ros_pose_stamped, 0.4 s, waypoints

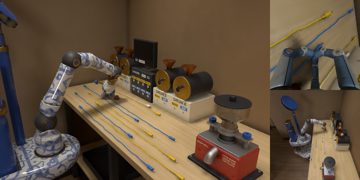R 514 229 7, -4 61 -79, 85 44 30, 1, tips 0 -11 132, 5 2 130, -8 5 133. Base. Camera -171 -1165 599, 52 78 -34, 83 -56 -1
pose: {position: {x: 0.5138, y: 0.2289, z: 0.0069}, orientation: {x: -0.453, y: -0.832, z: -0.273, w: 0.170}}
gripper: {position: 0.0014}
thumb: {thumb_x: 0.0000, thumb_y: -0.0112, thumb_z: 0.1321}
index: {index_x: 0.0050, index_y: 0.0018, index_z: 0.1296}
middle: {middle_x: -0.0079, middle_y: 0.0053, middle_z: 0.1326}
base: {forward: 0.0000, left: 0.0000, turn_left: 0.000}

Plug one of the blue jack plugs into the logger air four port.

pose: {position: {x: 0.5151, y: 0.2298, z: 0.0091}, orientation: {x: -0.451, y: -0.832, z: -0.277, w: 0.168}}
gripper: {position: 0.0000}
thumb: {thumb_x: 0.0000, thumb_y: -0.0037, thumb_z: 0.1282}
index: {index_x: -0.0020, index_y: -0.0012, index_z: 0.1256}
middle: {middle_x: 0.0011, middle_y: -0.0007, middle_z: 0.1255}
